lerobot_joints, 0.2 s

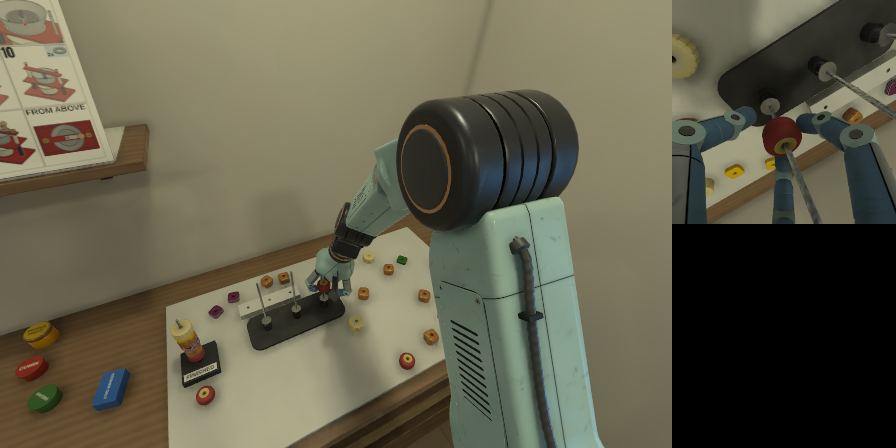R joints 8 22 114 32 26 -68, 508 -14 109, 29 19 -94, 79 50 35, 39, tips 0 -38 147, 19 10 147, -20 11 146. Torso joints 309. Base. Camera 47 173 695, 71 -35 -61, -44 -90 0
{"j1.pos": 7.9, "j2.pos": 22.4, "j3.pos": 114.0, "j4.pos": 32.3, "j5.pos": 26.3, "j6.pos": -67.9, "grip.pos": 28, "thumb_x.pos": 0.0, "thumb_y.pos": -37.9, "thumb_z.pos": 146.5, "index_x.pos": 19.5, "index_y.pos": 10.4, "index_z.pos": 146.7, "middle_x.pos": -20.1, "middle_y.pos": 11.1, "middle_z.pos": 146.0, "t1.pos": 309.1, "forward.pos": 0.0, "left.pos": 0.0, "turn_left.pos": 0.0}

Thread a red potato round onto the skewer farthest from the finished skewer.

{"j1.pos": 11.4, "j2.pos": 23.2, "j3.pos": 116.7, "j4.pos": 53.7, "j5.pos": 26.8, "j6.pos": -96.2, "grip.pos": 17, "thumb_x.pos": 0.0, "thumb_y.pos": -38.0, "thumb_z.pos": 146.5, "index_x.pos": 13.0, "index_y.pos": 8.2, "index_z.pos": 144.5, "middle_x.pos": -14.8, "middle_y.pos": 8.8, "middle_z.pos": 144.1, "t1.pos": 309.1, "forward.pos": -0.1, "left.pos": 0.0, "turn_left.pos": 0.0}
